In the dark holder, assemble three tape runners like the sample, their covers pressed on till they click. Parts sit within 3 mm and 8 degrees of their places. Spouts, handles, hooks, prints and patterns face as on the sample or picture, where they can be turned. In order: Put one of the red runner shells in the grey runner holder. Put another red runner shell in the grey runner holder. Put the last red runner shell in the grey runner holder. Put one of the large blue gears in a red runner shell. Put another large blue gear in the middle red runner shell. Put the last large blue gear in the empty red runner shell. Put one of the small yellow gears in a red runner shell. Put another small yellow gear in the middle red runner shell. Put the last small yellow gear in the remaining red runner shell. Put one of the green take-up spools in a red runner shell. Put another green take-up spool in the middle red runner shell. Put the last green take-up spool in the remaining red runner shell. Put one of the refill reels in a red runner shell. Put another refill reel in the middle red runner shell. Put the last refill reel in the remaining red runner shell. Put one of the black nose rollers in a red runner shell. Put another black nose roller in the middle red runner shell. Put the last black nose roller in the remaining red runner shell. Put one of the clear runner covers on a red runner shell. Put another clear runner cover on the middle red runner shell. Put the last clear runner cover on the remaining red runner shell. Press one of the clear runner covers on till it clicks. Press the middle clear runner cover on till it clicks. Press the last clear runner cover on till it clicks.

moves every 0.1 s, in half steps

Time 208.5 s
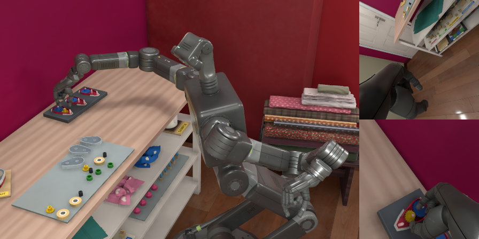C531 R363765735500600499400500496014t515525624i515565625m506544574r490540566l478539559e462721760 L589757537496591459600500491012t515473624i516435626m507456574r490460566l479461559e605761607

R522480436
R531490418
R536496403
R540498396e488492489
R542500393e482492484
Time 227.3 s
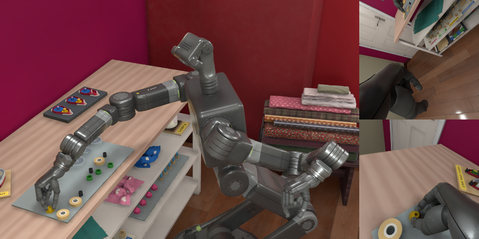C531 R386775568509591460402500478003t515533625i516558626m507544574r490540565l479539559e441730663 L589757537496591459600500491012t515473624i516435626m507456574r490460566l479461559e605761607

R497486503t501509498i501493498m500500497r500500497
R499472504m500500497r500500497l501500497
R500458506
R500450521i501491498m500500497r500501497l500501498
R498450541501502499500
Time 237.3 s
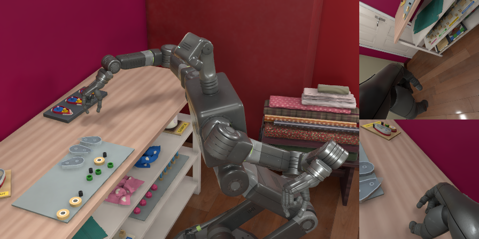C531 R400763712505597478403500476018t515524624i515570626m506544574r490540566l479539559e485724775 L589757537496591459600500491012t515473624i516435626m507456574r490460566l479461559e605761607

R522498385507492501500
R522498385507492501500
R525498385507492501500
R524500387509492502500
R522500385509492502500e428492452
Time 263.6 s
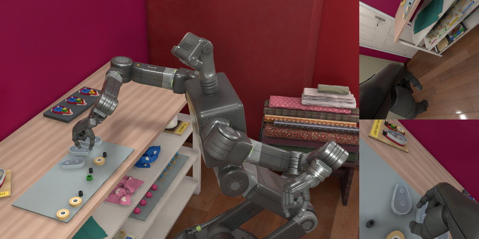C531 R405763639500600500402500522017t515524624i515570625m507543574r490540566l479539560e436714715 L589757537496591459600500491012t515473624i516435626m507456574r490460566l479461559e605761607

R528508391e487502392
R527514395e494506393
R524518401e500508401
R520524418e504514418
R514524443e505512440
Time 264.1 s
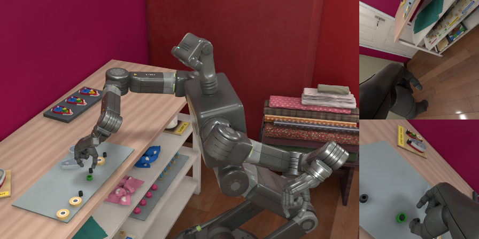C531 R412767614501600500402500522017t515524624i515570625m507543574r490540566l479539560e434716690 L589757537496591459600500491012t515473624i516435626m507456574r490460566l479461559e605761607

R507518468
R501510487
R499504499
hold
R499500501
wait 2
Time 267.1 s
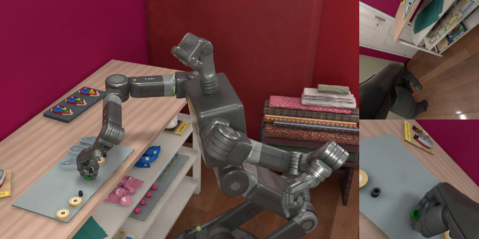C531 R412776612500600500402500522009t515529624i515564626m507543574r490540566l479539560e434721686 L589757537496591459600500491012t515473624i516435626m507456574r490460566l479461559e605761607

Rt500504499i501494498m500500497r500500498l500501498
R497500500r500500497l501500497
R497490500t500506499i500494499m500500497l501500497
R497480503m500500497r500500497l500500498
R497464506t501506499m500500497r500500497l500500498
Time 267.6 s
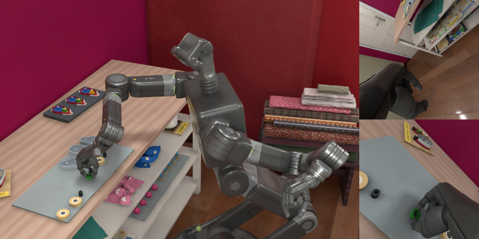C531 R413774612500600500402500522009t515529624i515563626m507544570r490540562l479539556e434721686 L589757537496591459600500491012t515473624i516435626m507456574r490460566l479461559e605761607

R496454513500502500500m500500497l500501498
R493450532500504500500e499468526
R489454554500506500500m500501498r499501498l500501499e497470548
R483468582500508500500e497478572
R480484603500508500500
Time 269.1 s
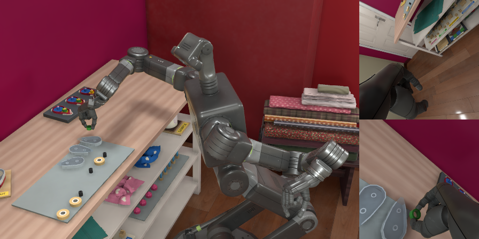C531 R401763685500600500408500539009t515529624i515563626m507545567r490541559l478541554e450716747 L589757537496591459600500491012t515473624i516435626m507456574r490460566l479461559e605761607

R479500616500508500500e565506577
R479500616500510500500
R479498616501510501500
R479500616503508500500
R478500617500508500500
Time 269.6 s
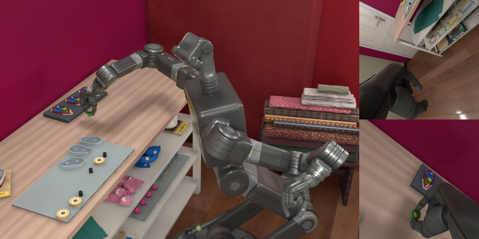C531 R396763715500600500411500546009t515529624i515563626m507545567r490541559l478541554e466719764 L589757537496591459600500491012t515473624i516435626m507456574r490460566l479461559e605761607

R479500616500508500500
R479498616500508500500
R478498615501508501500
R478500615501508501500
R479500616501508501500
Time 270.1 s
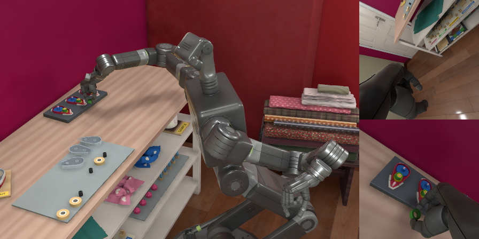C531 R392763745500600500415500552009t515529624i515563626m507545567r490541559l478541554e479722772 L589757537496591459600500491012t515473624i516435626m507456574r490460566l479461559e605761607

R479500616500508500500
R479500616500508500500
R479502613500508500500e515498508
R479504610501510501500e509492505
R483504594501508501500e504496501
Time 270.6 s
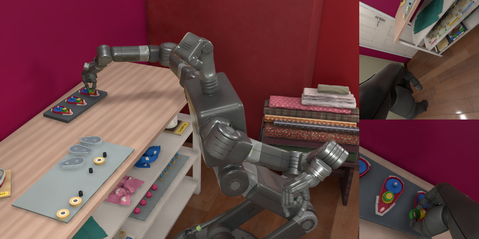C531 R387764774500600500419500558009t515529624i515563626m507545567r490541559l478541554e484722775 L589757537496591459600500491012t515473624i516435626m507456574r490460566l479461559e605761607

R486506576501508501500
R491506546
R494502522
R497500506
hold
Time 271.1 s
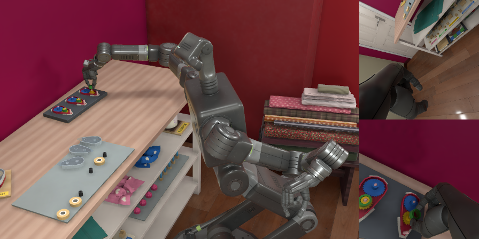C531 R386765783500600500420500560009t515529624i515563626m507545567r490541559l478541554e484722774 L589757537496591459600500491012t515473624i516435626m507456574r490460566l479461559e605761606

R499500499501502499500
hold
hold
R499504499
R499508499
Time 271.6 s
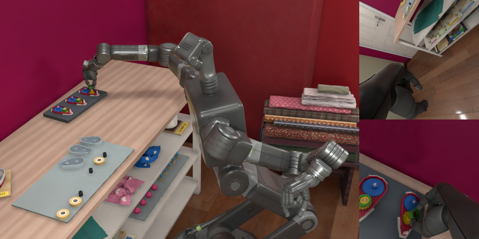C531 R386766784500600500421500561009t515529624i515563626m507545567r490541559l478541554e484722774 L589757537496591459600500491012t515473624i516435626m507456574r490460566l479461559e605761606

R500512497
R500514497
R500512497
R499510499
R499512499
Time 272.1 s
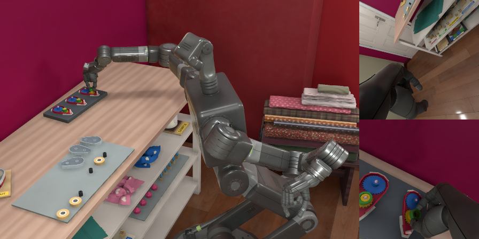C531 R386769784500600500421500561009t515530624i515563626m507545567r490541559l478541554e484722774 L589757537496591459600500491012t515473624i516435626m507456574r490460566l479461559e605761606

R499516499
R499516499
R499516499
R499516499
hold
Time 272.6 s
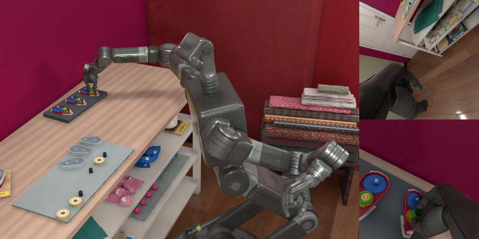C531 R386770784500600500421500561008t515530624i515563626m507545567r490541559l478541554e484723774 L589757537496591459600500491012t515473624i516435626m507456574r490460566l479461559e605761607

hold
hold
R499502499
R499494499
R499496499500500500500
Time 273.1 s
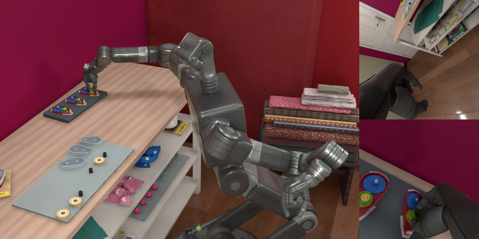C531 R386770784500600500421500561009t515530624i515563626m507545567r490541559l478541554e484723774 L589757537496591459600500491012t515473624i516435626m507456574r490460566l479461559e605761607

R500500497
R501504496
R500508497
R500514497
R499516499
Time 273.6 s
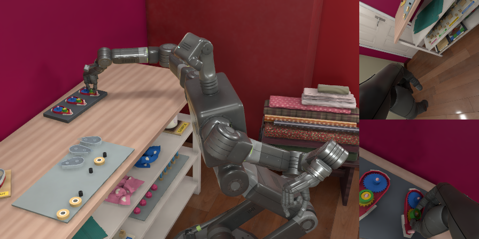C531 R386772783500600500421500561009t516529624i515563626m507545567r490541559l478541554e484723774 L589757537496591459600500491012t515473624i516435626m507456574r490460566l479461559e605761606

R499512499
R499510499
R499510499
hold
hold
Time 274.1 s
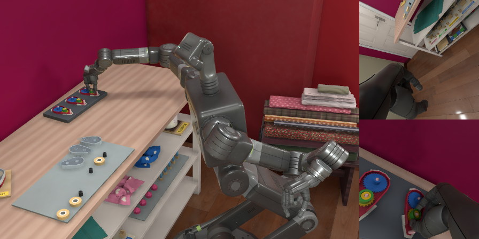C531 R386772784499600500421499561009t516529625i515562625m507545567r490541559l478541554e484723774 L589757537496591459600500491012t515473624i516435626m507456574r490460566l479461559e605761607

Rt500503499i500498499
Rt500501500i500501500
Rt500499500
Rt500499500i500502501
Rt500498500i499503501
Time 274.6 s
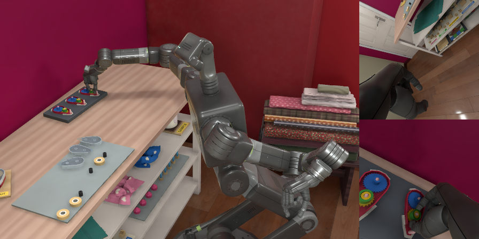C531 R386772784499600500421499561012t515527625i515562625m507545567r490541559l478541554e484723774 L589757537496591459600500491012t515473624i516435626m507456574r490460566l479461559e605761607

Rt500498500i499505501
Rt500496499i500509500m500500502r500500502l500500502
Rt500495499i500510500m500499505r500499505
Ri500510500
Rt499494501i499509501m499499504r500500504l500500502
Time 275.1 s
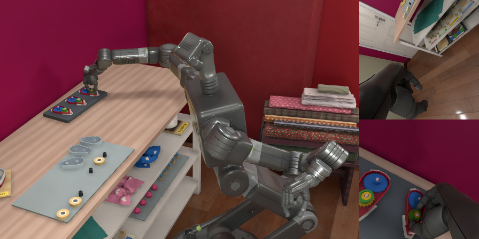C531 R386772783499600500421499561015t516526623i516568624m507544571r490540564l478541556e484723774 L589757537496591459600500491012t515473624i516435626m507456574r490460566l479461559e605761607

R501502499t499494501m499500502r500500502
R501494499m500500502r500500502l500500502
R500480497t498484501i500514501
R500462497t497479500i500518500m500500501
R501454484500498500500t497480499i500515499l501499501
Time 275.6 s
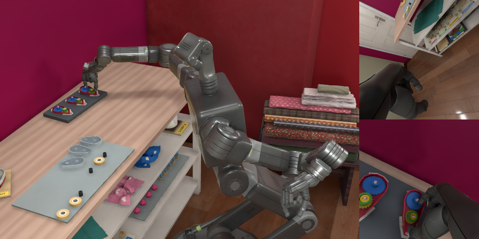C531 R386768784500600500421500561036t515513624i515585625m506543574r490540566l478540558e484723774 L589757537496591459600500491012t515473624i516435626m507456574r490460566l479461559e605761607

R504458469500494500500t497484499
R504470445500488500500t499498500i500496500
R505486419501486499500t501508501i500492501
R507496396501484499500t501510501i500492501
R511498383500484500500t501507500
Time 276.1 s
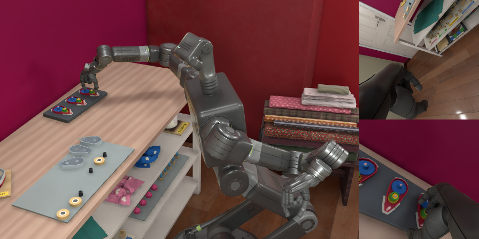C531 R388763765500600501415500552036t514511624i515581626m506543574r490540566l479540559e484722774 L589757537496591459600500491012t515473624i516435626m507456574r490460566l479461559e605761606

R510498380499484499500e486490495
R510498378499486499500
R512498379500486500500
R512502379500484500500
R510500380499484499500
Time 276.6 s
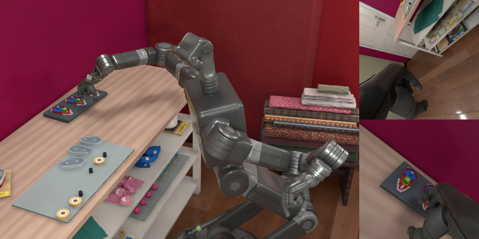C531 R391763735499600500409499541033t515514624i515580626m506543574r490540566l479540559e478721772 L589757537496591459600500491012t515473624i516435626m507456574r490460566l479461559e605761607

R510500380499484499500
R510500378499486499500
R510500378500486500500e444484461
R510498380501484499500
R510498380501484499500
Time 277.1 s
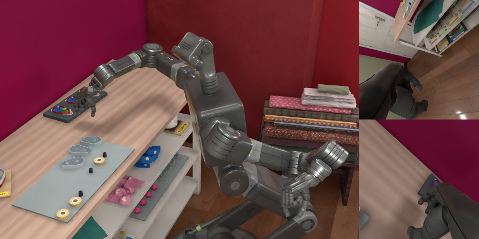C531 R394762704500600501404500528033t515514624i515580626m506543574r490540566l479540559e465718763 L589757537496591459600500491012t515473624i516435626m507456574r490460566l479461559e605761607

R512502379499484499500
R512500379500484500500
R510498380500486500500e441488434
R510500380500486500500e444486428
R510500380499484499500e448486424
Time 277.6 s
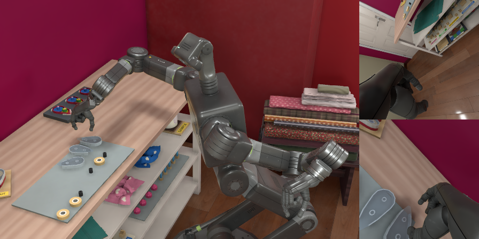C531 R397763674500600500401500515033t515514624i515580626m506543574r490540566l479540559e449716747 L589757537496591459600500491012t515473624i516435626m507456574r490460566l479461559e605761607

R510498380499484499500
R510500380500484500500
R512500379500484500500
R512500382500486500500e465496407
R512500382499486501500e471496404
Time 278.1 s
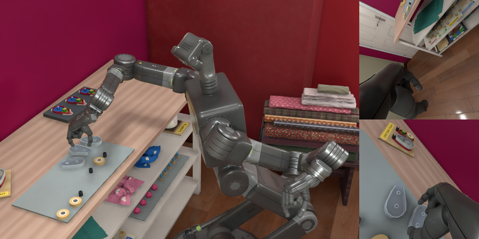C531 R400763643500600500400500502033t515514624i515580626m506543574r490540566l479540559e438715724 L589757537496591459600500491012t515473624i516435626m507456574r490460566l479461559e605761607

R509500382499484501500e478494402
R509500382500484500500e483498399
R509500382500484500500e490498397
R512502382499486499500e496502397
R512500382497486500500e503502398
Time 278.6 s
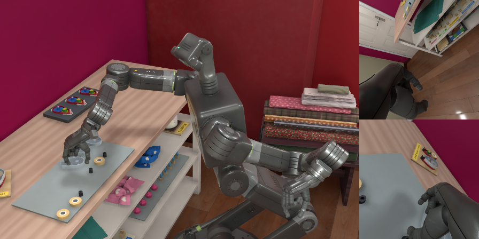C531 R403763613501600501401501488033t515514624i515580626m506543574r490540566l479540559e434714698 L589757537496591459600500491012t515473624i516435626m507456574r490460566l479461559e605761607

R512502382499484501500e510504396
R511506383499484501500e516508396
R509514385500484500500e523514397
R508520395499486501500e526518405
R506522412499486501500e528516421
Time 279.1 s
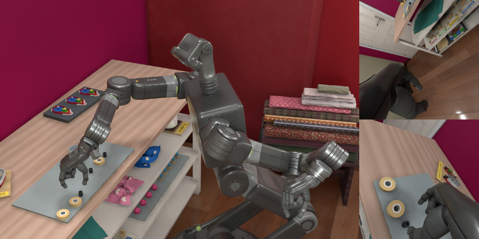C531 R406766584500600501403500475033t515514624i515580626m506543574r490540566l479540559e438716671 L589757537496591459600500491012t515473624i516435626m507456574r490460566l479461559e605761607

R504522439497488500500
R501516466497492500500
R498510487499496501500
R497504497
R499502501
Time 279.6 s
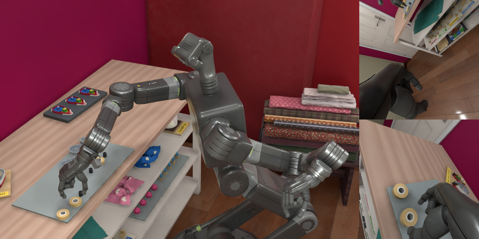C531 R406769577500600500405500470033t515514624i515580626m506543574r490540566l479540559e441719663 L589757537496591459600500491012t515473624i516435626m507456574r490460566l479461559e605761607

hold
hold
R499506501
R499514501
R499522501
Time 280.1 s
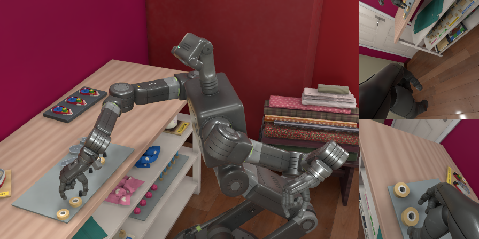C531 R406771577500600500405500470033t515514624i515580626m506543574r490540566l479540559e441720663 L589757537496591459600500491012t515473624i516435626m507456574r490460566l479461559e605761607

R497524503
R497524503
R497522503
R499516501
R497508500
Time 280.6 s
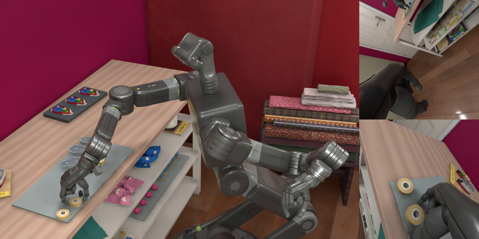C531 R406776577500600500405500470033t515514624i515580626m506543574r490540566l479540559e441723664 L589757537496591459600500491012t515473624i516435626m507456574r490460566l479461559e605761607

R497504500
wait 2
Ri500497500
Rt500503501i500495500
hold
Rt500504500i500495500
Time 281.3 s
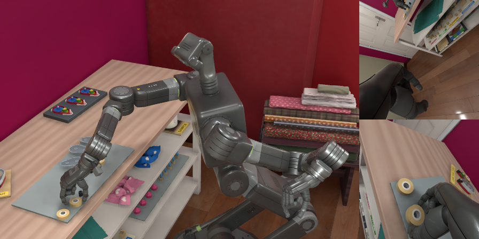C531 R406777577500600500405500470030t515515625i515578626m506543574r490540566l479540559e441723663 L589757537496591459600500491012t515473624i516435626m507456574r490460566l479461559e605761607

Rt500505500i500494500
Rt500505500i500494500
Rt500505500i500493500
Rt500500499i500495500
Rt500505499i501493499r500500499
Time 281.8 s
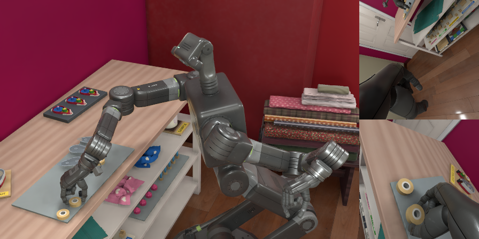C531 R406776577499600500405499470025t515519625i514575626m506543574r490540566l479540559e441723663 L589757537496591459600500491012t515473624i516435626m507456574r490460566l479461559e605761607

Rt500506499i501491498m500500497r500500497l500500498
R500500503t500507499i501491498
R500490503t501507499m500500497r500500497l501500498
R499478501m500500497r500500497l501501498
R496462504t501506499i501494499m500500497l500500498
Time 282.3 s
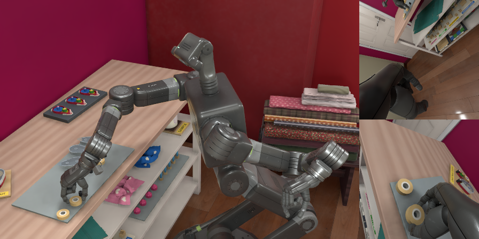C531 R406775577500600500405500470024t515519624i515573625m506543570r490540562l479540556e441723664 L589757537496591459600500491012t515473624i516435626m507456574r490460566l479461559e605761607

R495454512r500501498l500500498
R489450530e489468528
R480454552e481470548
R472468579e474478574
R466482598e473490594
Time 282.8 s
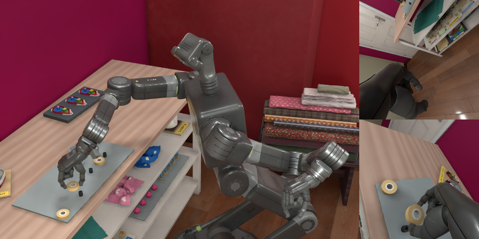C531 R403764587499600500405499470024t515519624i515573625m506543568r490541560l479540554e437716674 L589757537496591459600500491012t515473624i516435626m507456574r490460566l479461559e605761607

R462494608e476494605
R461498613
R461500613
R461500613
R462500611e503502602
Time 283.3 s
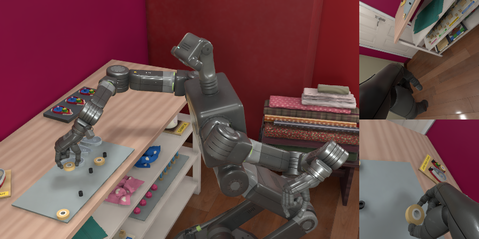C531 R394763615499600500405499470024t515519624i515573625m506543568r490541560l479540554e434716700 L589757537496591459600500491012t515473624i516435626m507456574r490460566l479461559e605761607

R461500615e510500603
R462500614e515502597
R461500613e519506590
R462500611e523508585
R461500613e529508585
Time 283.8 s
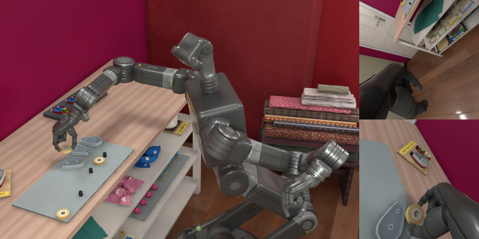C531 R385763644500600500405500470024t515519624i515573625m506543568r490541560l479540554e438717725 L589757537496591459600500491012t515473624i516435626m507456574r490460566l479461559e605761607

R461500613e530506575
R462500611e534506573
R462500611e533506565
R461500613e534506560
R459500611e533506551
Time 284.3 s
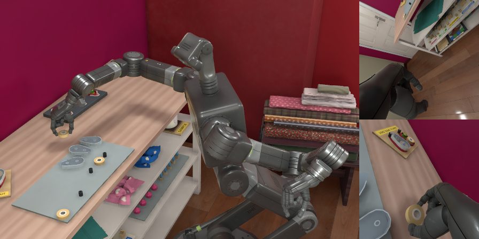C531 R376763672500600500405500470024t515519624i515573625m506543568r490541560l479540554e446719743 L589757537496591459600500491012t515473624i516435626m507456574r490460566l479461559e605761607

R459500611e532506548
R461500613
R462500611
R461496610
R462500611
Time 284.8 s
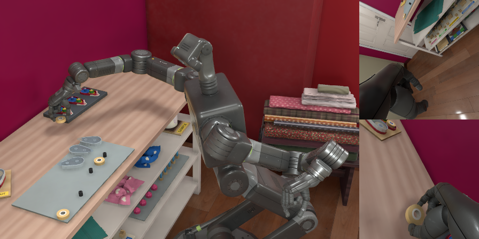C531 R366763701500600500405500470024t515519624i515573625m506543568r490541560l479540554e454721753 L589757537496591459600500491012t515473624i516435626m507456574r490460566l479461559e605761607

R462502611e514502515
R462502608e509500508
R461502610e500502500
R463506604t500507499e493506493
R467508591i500493499m500501499r500501499
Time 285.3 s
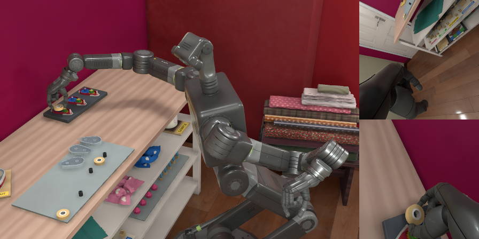C531 R357764730500600500405500470024t515519624i515573625m506543568r490541560l479540554e455722754 L589757537496591459600500491012t515473624i516435626m507456574r490460566l479461559e605761607

R473508572l500501499
R483506543i501493499
R491502522
R496500504i501494499
Rt501506499l501500501
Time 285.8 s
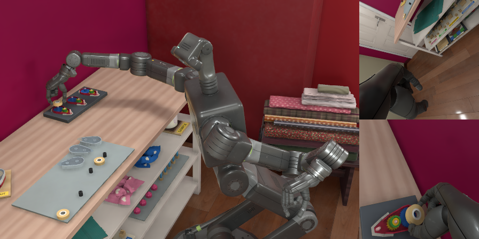C531 R354765741500600500405500470024t515519624i515573626m506544567r490542559l478541554e453723752 L589757537496591459600500491012t515473624i516435626m507456574r490460566l479461559e605761607

hold
R499500499m500500501r500500501l500499501
hold
R499502499
R497506497
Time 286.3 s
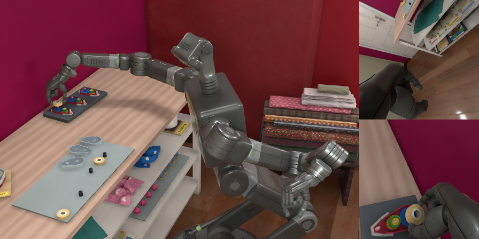C531 R353766741500600500405500470024t515519624i515573625m506544568r490542560l478540555e453723752 L589757537496591459600500491012t515473624i516435626m507456574r490460566l479461559e605761607

R497512497
R498514496
R498514496
R499510499
R499510499
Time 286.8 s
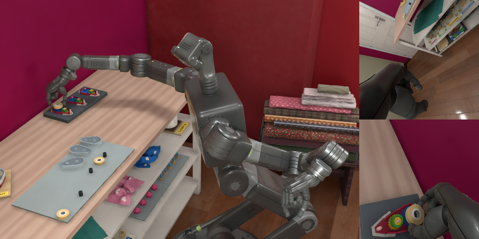C531 R353769741500600500405500470024t515519624i515573625m506544568r490542560l478540555e453725752 L589757537496591459600500491012t515473624i516435626m507456574r490460566l479461559e605761607

R499510499
R500510497t500506499
R497508497
R497504497
hold
hold
